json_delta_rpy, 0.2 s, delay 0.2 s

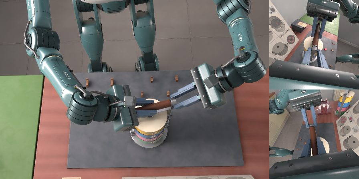R 597 56 256, -8 79 -61, 100 10 0, 19. L 589 134 255, 8 -81 -59, -100 -10 0, 21. Base. Camera 841 1 1004, -38 3 -93, 15 99 -3

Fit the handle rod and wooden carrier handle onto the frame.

{"right": {"grip": 0.37}, "left": {"grip": 0.36}}
